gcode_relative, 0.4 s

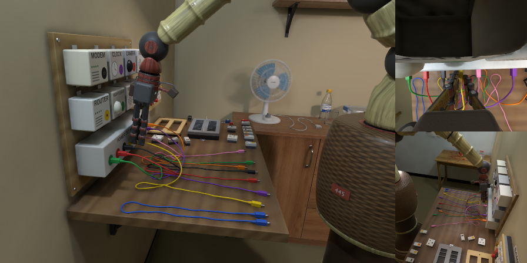R 721 -330 126, 16 -10 -98, -47 -88 1, 11. Base. Camera 859 451 405, -38 -87 -31, -92 38 4

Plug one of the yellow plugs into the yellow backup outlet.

G91 G1 X-0.3 Y0.1 Z0.3 A0.0 B0.0 C0.0 S25.9
M100 (base) -0.3 0.1 0.0
